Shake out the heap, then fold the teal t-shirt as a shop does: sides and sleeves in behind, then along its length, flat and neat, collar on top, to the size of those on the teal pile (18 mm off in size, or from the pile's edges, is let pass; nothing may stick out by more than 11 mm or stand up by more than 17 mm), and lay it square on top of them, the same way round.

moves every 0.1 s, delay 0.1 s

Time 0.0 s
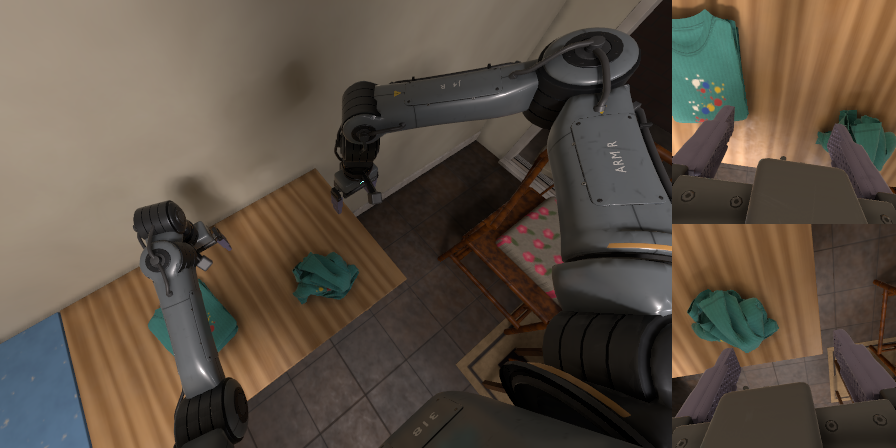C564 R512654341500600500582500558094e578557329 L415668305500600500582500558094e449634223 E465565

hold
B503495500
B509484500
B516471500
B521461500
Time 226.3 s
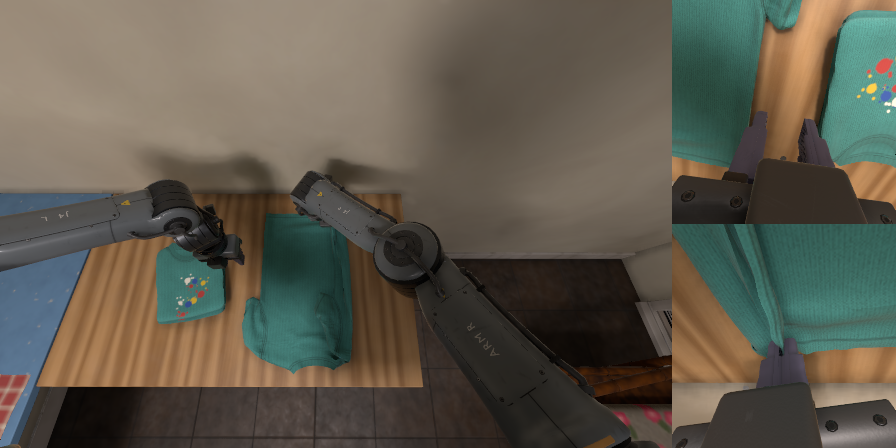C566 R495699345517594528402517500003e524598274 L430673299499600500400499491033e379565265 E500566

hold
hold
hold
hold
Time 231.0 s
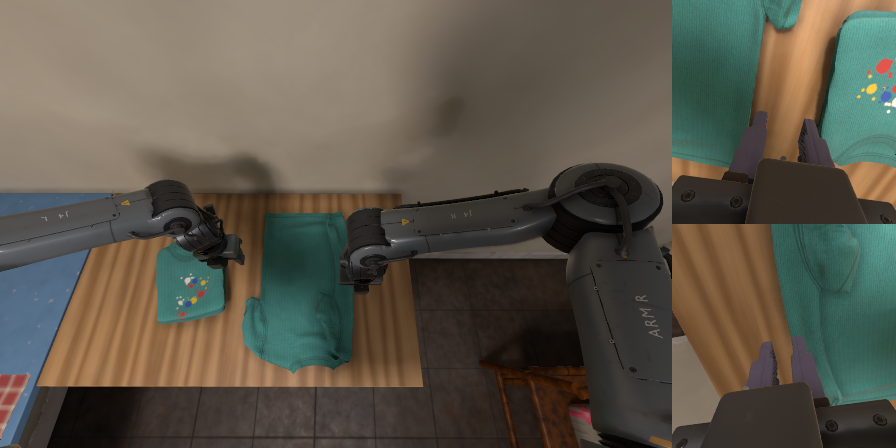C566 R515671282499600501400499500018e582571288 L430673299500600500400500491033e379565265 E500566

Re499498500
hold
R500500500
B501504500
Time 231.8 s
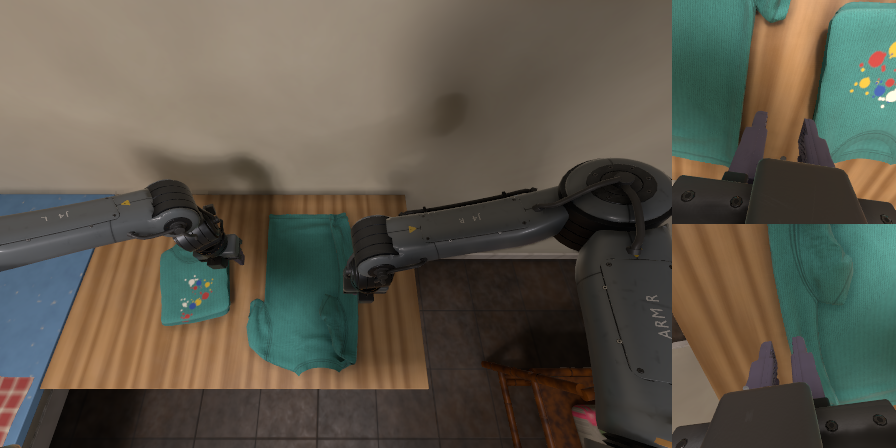C566 R516671280499600500400499500018e579571289 L431673299500600500400500491033e376565266 E500566

B518546499
B516540499
B512529499
R502500499 B506514499
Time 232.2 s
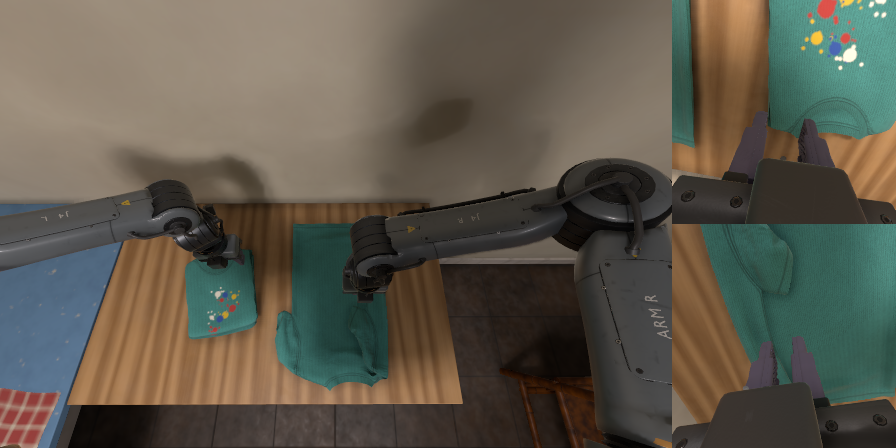C566 R515671280499600500400499500018e581571288 L430673299499600500400499491033e378565265 E500566

hold
hold
hold
hold
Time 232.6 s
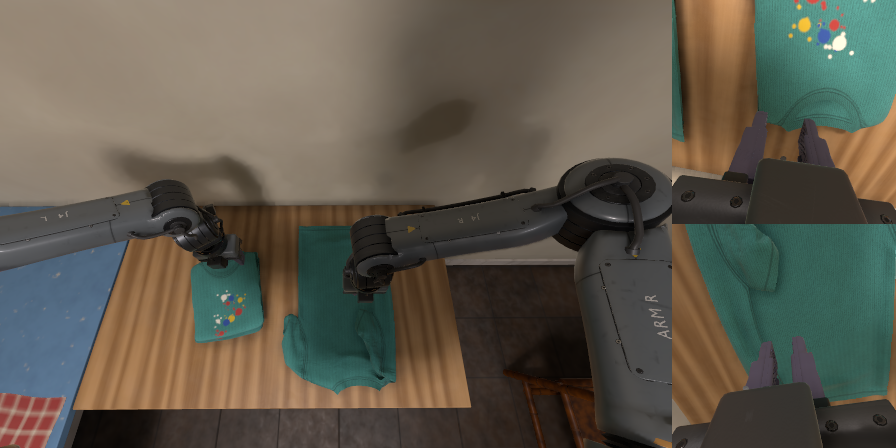C566 R516671280500600500400500500018e582571288 L431673299500600500400500491033e379565265 E500566

hold
R496501496500500500518 L505501503500492500500
R491502492500499500500 L509501506500485500500
R489502491 L510501508500483500500
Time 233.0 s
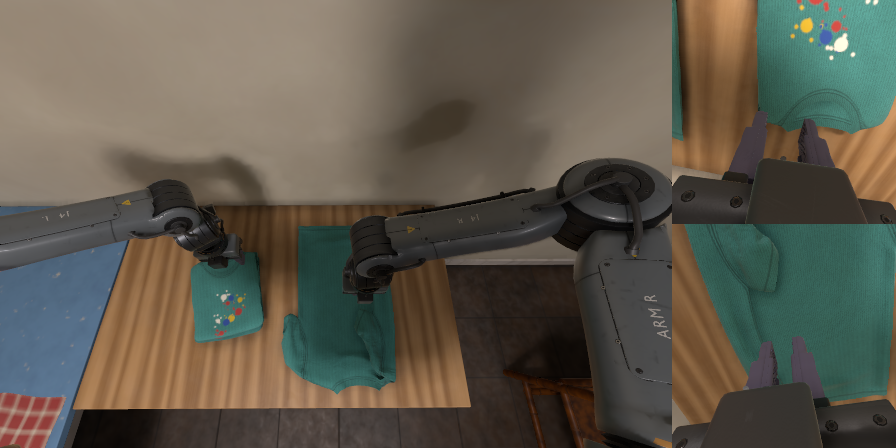C566 R514671279500600500400500499018e580572288 L432673300500600500402500483033e380566266 E500566

R489502491500499500500 L509501507500482500500
R490502491500499500500 L510501507500482500500
R490502491500499500500 L510501507500482500500
R489502491500499500500 L510501507500482500500
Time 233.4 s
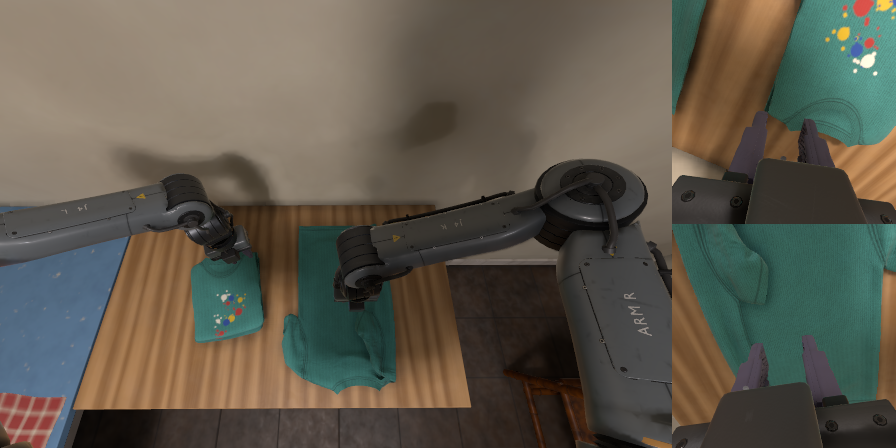C566 R510672275500600500400500498036e574573289 L436674304500600500410500456033e384568269 E500566

R489502491500499500500 L510501507500482500500
R490502492500499500500 L510501508500483500500
R490502491500498500500 L510501507500483500500e509502507
R490502491 L509501507500482500500e508501506
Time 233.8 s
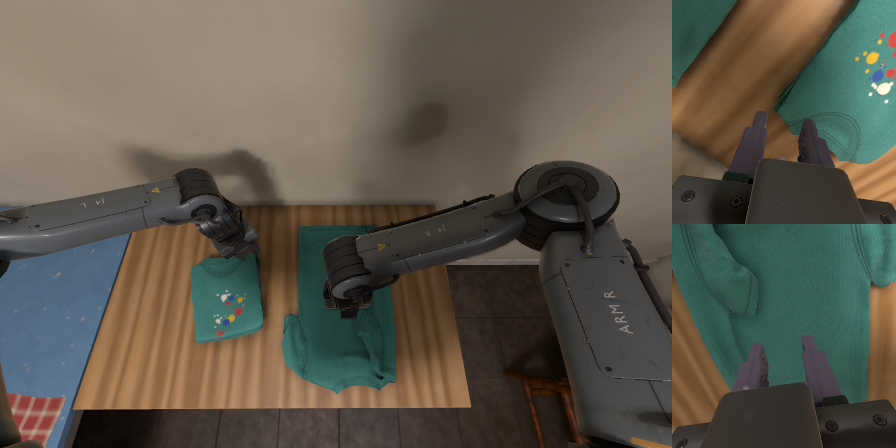C566 R505673271500600500400500496036e569575289 L441674307500600499425500434033e387570272 E500566

R489502491500499500500 L509501507501482500500
R489501491e484496501 L510501508500483500500
R490501491500499500500e483492501 L510500508500483500500
R490502492e483496500 L510500508500482500500
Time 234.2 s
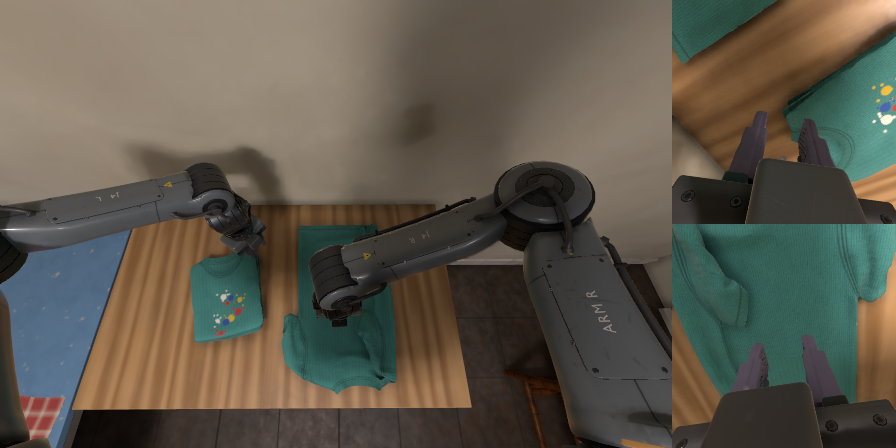C566 R500673267500600500400500494036e562574290 L445674310500600499446500416033e391571275 E500566

R490503491500499500500e484497500 L510502506500482500500
R490502491e486498500 L510501507501483500500
R490502491500499500500 L510501507500483500500
R489502491500498500500 L510501507500482500500
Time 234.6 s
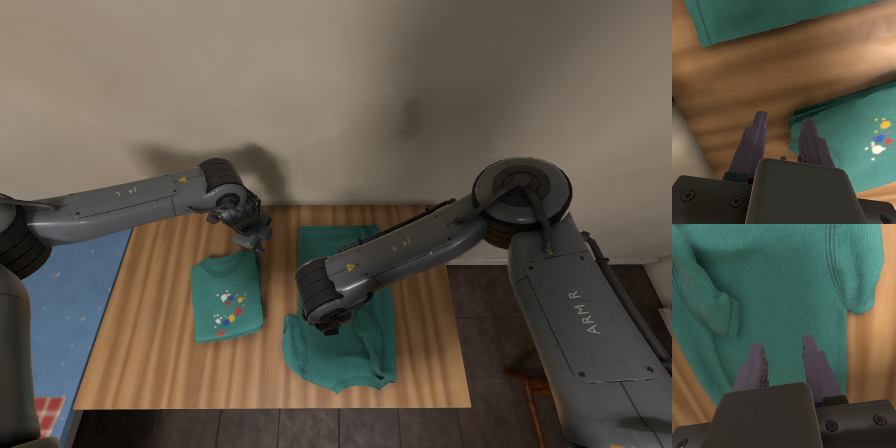C566 R496674263500600500400500493036e555574289 L449675313500600500471500404033e395573277 E500566

R489502492 L510501508500482500500
R489502491500499500500 L509501508500483500500
R490502491 L510501507500483500500
R490503492500499500500 L508504506500482500500
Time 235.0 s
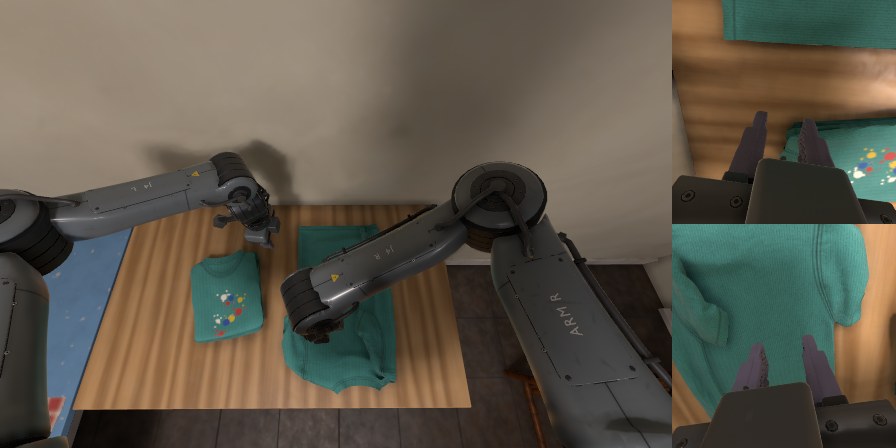C566 R491675259500600500400500491036e549575289 L454675317500600500499500400033e400576279 E500566

R490505494500499499500 L508506507500482500500
R490506495500499499500 L507506507500482499500
R490505494500499499500 L507506507500482499500
R490505494500499499500 L507506507500483499500
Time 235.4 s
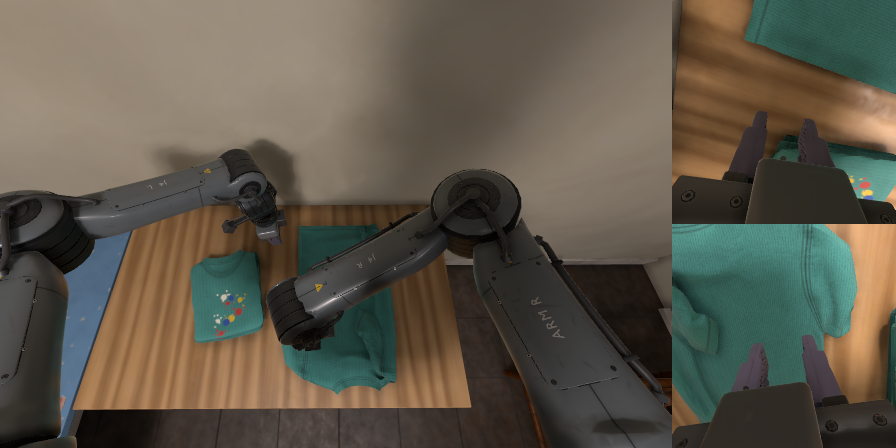C566 R487678256501600500401501489036e543578287 L457678320501600500527499404033e403580281 E500566

R491505494 L507507506500483499500
R490506495500499499500 L507507506500482499500e507504502
R490506495 L507506507500482499500e509504503
R490505494500499499500 L507506508500482499500
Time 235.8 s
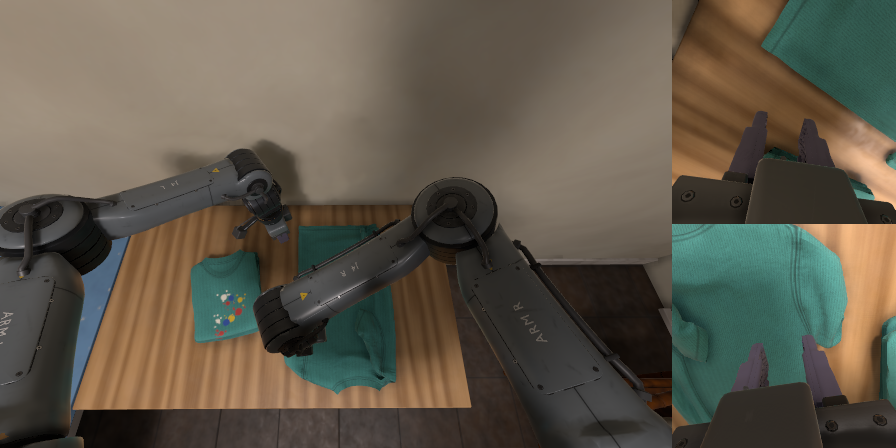C566 R482680253503600500401503488036e537580285 L461681323502600500552499415033e407582282 E500566

R491505494500499499500 L508507507500483499500
R490506494500499499500 L507507506500483500500
R490506495500499499500 L506506507500482500500
R491505495500498499500 L507506507501482499500
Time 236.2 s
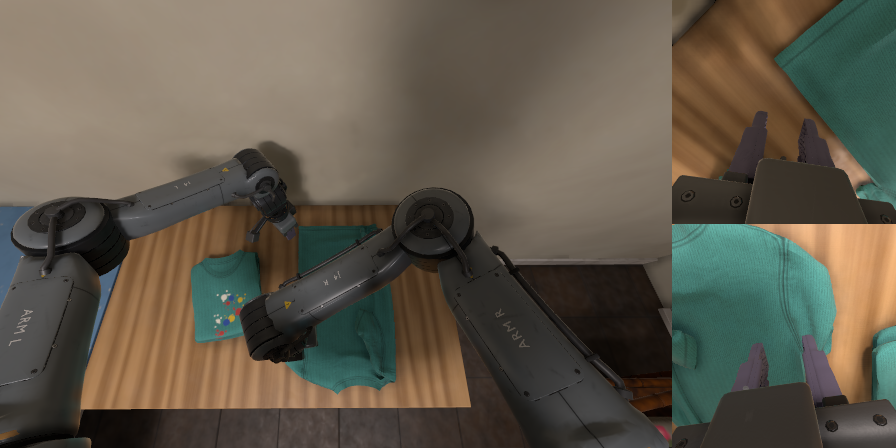C566 R478683251505600500401505486036e531582283 L464684326503600500573498432033e411587282 E500566

R490505495 L507507507501482499500
R490505494 L507507506500483499500
R490505494500499499500 L507506507500483499500
R490506495 L507506507500482499500
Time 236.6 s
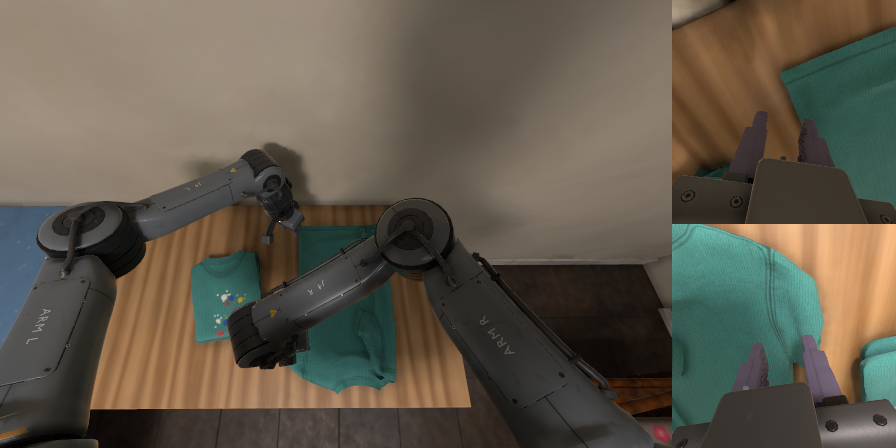C566 R473685248506600500401506485036e525584280 L467687329504600502589497455033e414591282 E500566

R490506494500499499500 L507506507500482499500
R491505494500499499500e490511492 L507507507500482499500
R490505495500499499500e495519492 L507507507500482499500
R490506494500499499500e498526490 L507506507500483499500
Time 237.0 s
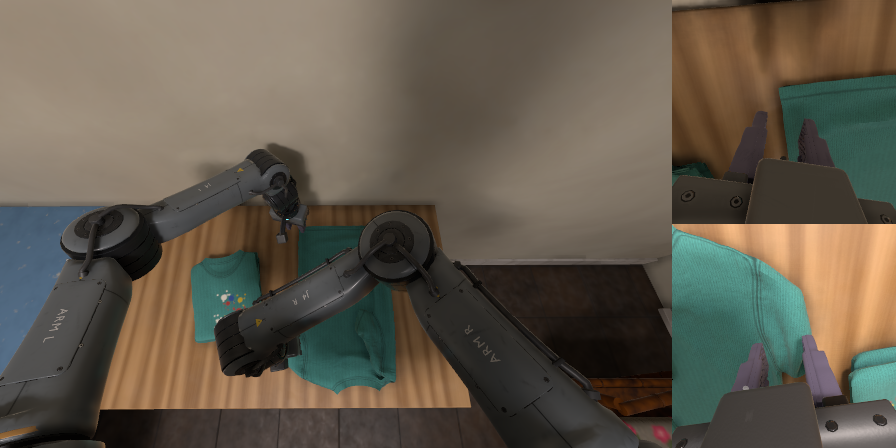C566 R469688246508600500402507483036e521589276 L470690332505600503598495482033e419594282 E500566

R491505495e499527489 L506506506500484499500
R495503497500499500500e500517493 L504504503500490500500
R499501499
hold
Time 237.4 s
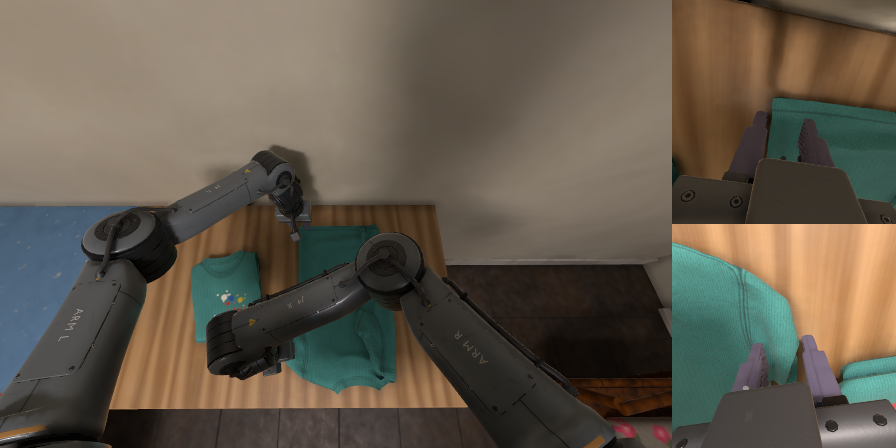C566 R466690244508600500402508482036e521597273 L472692334505600503600495501033e422596283 E500566

hold
R500509500 L500508500
R500519500 L500516499
R501522499e501514494 L500519498
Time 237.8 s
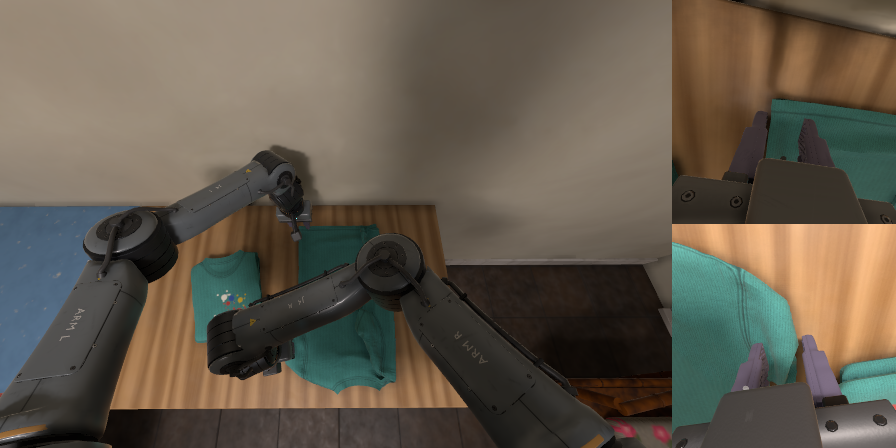C566 R466692244508600500402508481036e521599272 L472694334505600503600495501033e423597282 E500566

R501521499500500499500e500514493 L499519498
R501519500e500513493 L500516499
R500516500 L500513500
R501510500
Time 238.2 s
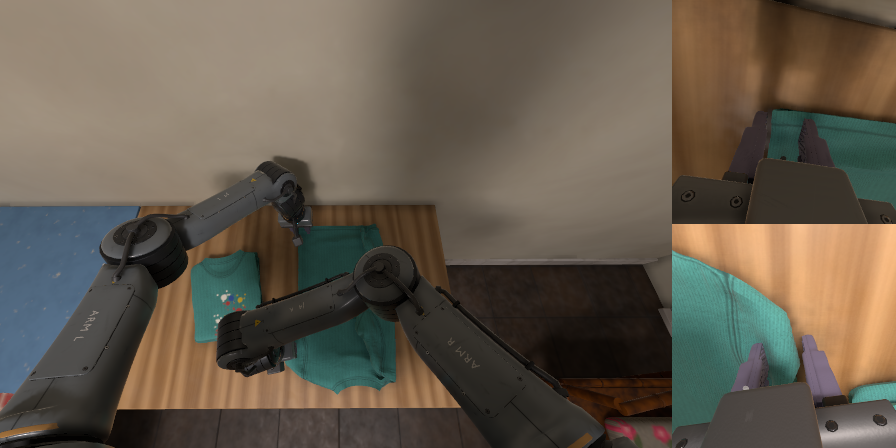C566 R466701244509600500402509482036e521604269 L472702334505600503600495501033e426601281 E500566

R500503500 L500502500
L500502500
hold
R501501500500500501480 L501502500500499500483
R504501501 L504502500
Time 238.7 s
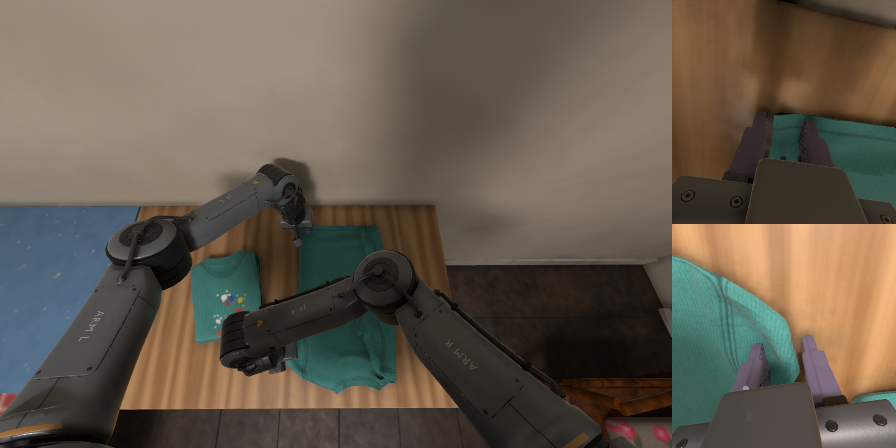C566 R466703244509600500402509481036e522605269 L472703334505600503600495501033e426601281 E500566

R508501501 L508502499
R507501501 L508502499
hold
R499501499500501500500 L499502499500500500497
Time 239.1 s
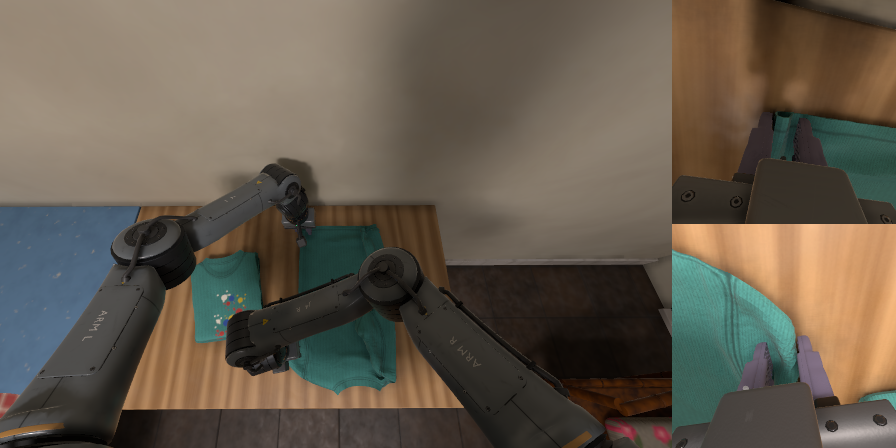C566 R469703244509600500402509481016e523605270 L475703334505600503600495501017e428601281 E500566

hold
L499502499
hold
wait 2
R503501500500500500492 L502502499500500501493
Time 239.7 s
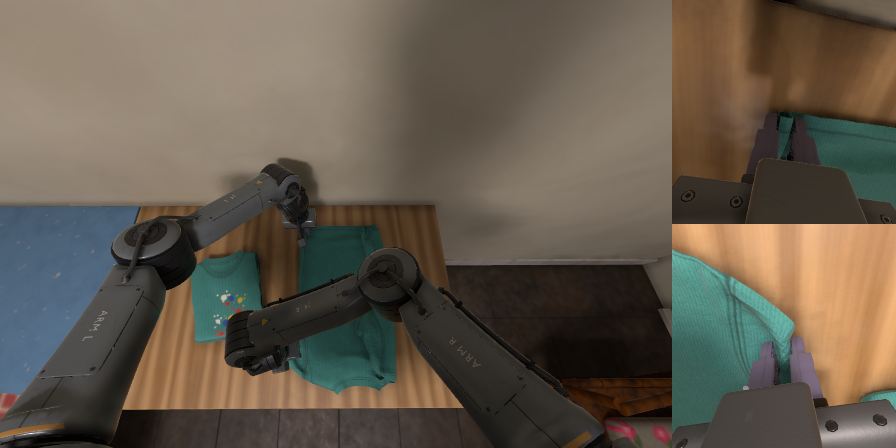C566 R468702244509600501402509482016e523605270 L475703334506600503600494501015e428601281 E500566

R505501500500500500492 L504502499500500501493
R505502500499500500492 L504502499500500500493
hold
R501501500500500501495
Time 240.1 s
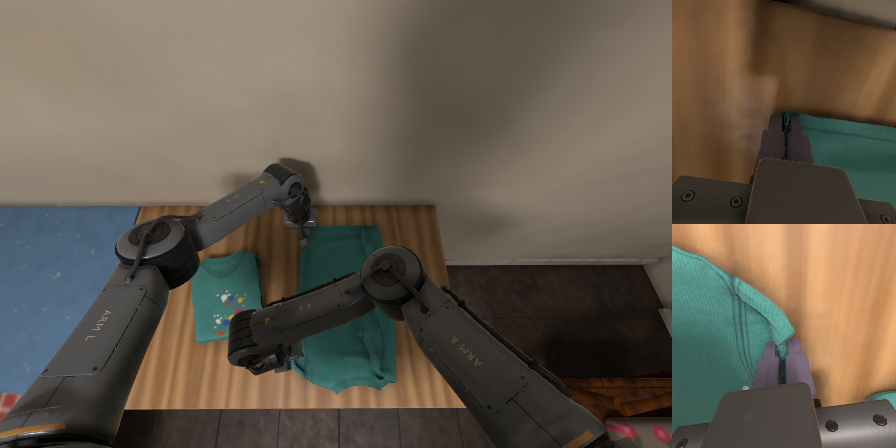C566 R470702244509600500402509482007e524605271 L476703334505600503600494501006e429601281 E500566

hold
R501502500500500500500
L499502499500500500495
hold
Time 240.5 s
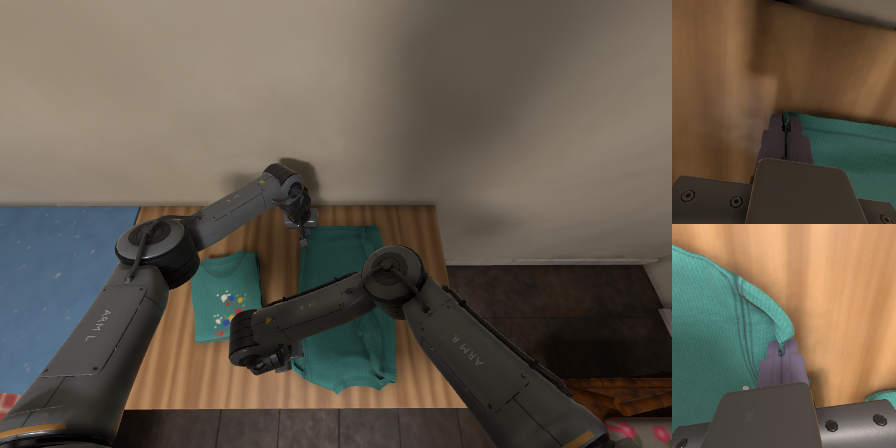C566 R470702244509600500402509482004e525605271 L476703334506600503600494501002e429601281 E500566

R501502500500500500490 L500502499
hold
hold
R507495500500501501500 L504497499501500501500
R514487500500503502500 L509492499
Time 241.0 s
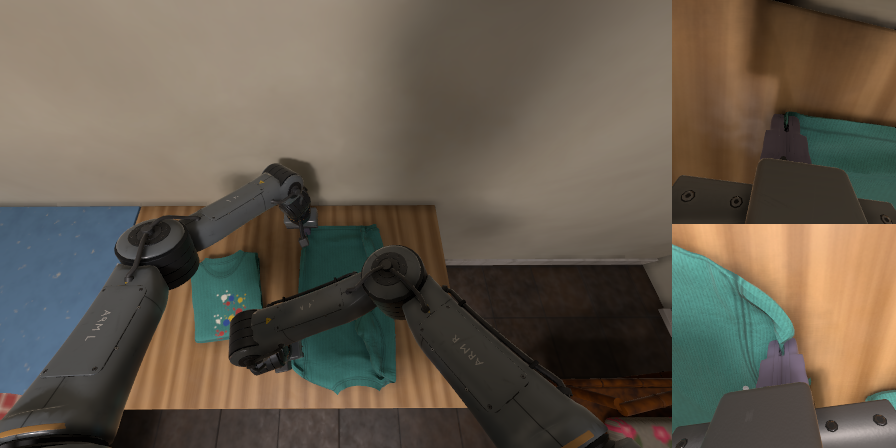C566 R470702244509600500402509482003e526604272 L476702334505600504600495501002e429601281 E500566

R517484500500503502500 L512489500e504492504
R516483500500503502500e517487514 L511488500501500500500
R515483500499503502500 L510489500
R516484500499503503500 L510489500
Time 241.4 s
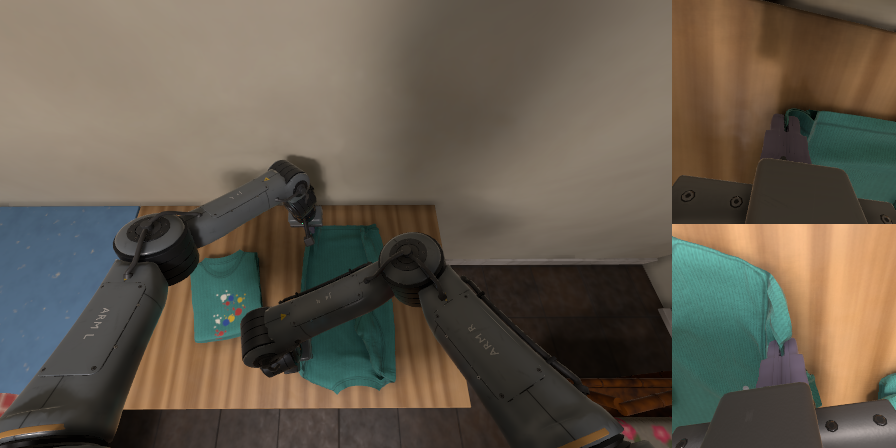C566 R477695244505600500401505487003e534600278 L481698334505600505600495501002e430598283 E500566

R516487500500504504500 L512490500500501501500
R516490500500504505500 L513492500500501502500
R517491499500504506500 L512494500500500503500
R517491500500505506500 L512494500
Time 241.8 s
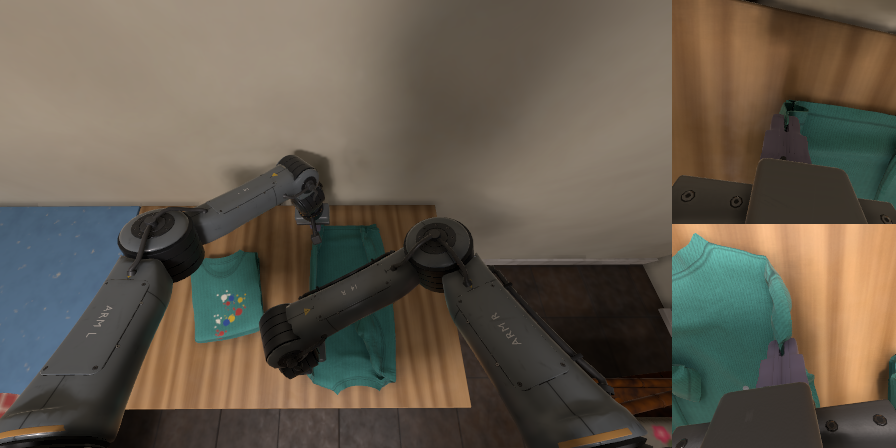C566 R484689244498600500400498492003e546598282 L486694334503600505600497500002e435597284 E500566

R516491500499505506500 L511493500500500503500
R515493500499504506500 L511493500500500503500
R517499500500504506500 L513498501500500502500
R518505500500504506500 L512503500501500502500
